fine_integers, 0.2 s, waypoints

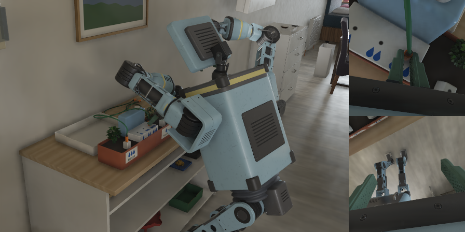R 362 -236 387, 0 0 -100, 0 -100 0, 110. L 449 88 135, 54 31 -78, 50 -86 0, 12. Base. Camera -749 1270 905, 61 -69 -40, -73 -68 5
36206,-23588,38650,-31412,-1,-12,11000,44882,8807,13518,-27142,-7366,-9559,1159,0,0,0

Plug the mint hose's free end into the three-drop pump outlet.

36182,-23615,38603,-31412,0,-6,11000,44851,8767,13568,-27142,-7367,-9559,2160,3,-12,2
